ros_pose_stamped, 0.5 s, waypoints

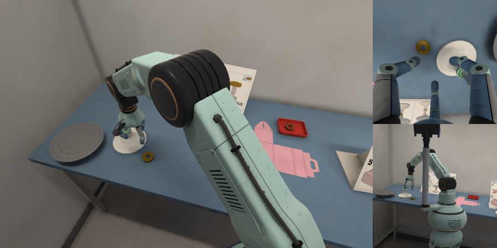R 569 212 128, 2 1 -100, 94 34 3, 67, tips 0 -42 147, 36 21 146, -36 21 146. Base. Head -20 47. Camera 44 183 708, 65 -23 -73, -34 -94 0
pose: {position: {x: 0.5692, y: 0.2115, z: 0.1277}, orientation: {x: 0.574, y: 0.819, z: 0.011, w: 0.006}}
gripper: {position: 0.0671}
thumb: {thumb_x: 0.0000, thumb_y: -0.0417, thumb_z: 0.1468}
index: {index_x: 0.0357, index_y: 0.0208, index_z: 0.1463}
middle: {middle_x: -0.0361, middle_y: 0.0206, middle_z: 0.1463}
base: {forward: 0.0000, left: 0.0000, turn_left: 0.000}
head: {pan: -0.346, tilt: 0.815}

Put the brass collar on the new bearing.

pose: {position: {x: 0.5307, y: 0.1919, z: 0.0681}, orientation: {x: 0.577, y: 0.817, z: 0.008, w: 0.007}}
gripper: {position: 0.0674}
thumb: {thumb_x: 0.0000, thumb_y: -0.0403, thumb_z: 0.1468}
index: {index_x: 0.0343, index_y: 0.0198, index_z: 0.1463}
middle: {middle_x: -0.0347, middle_y: 0.0197, middle_z: 0.1463}
base: {forward: -0.0002, left: 0.0000, turn_left: 0.000}
head: {pan: -0.344, tilt: 0.813}
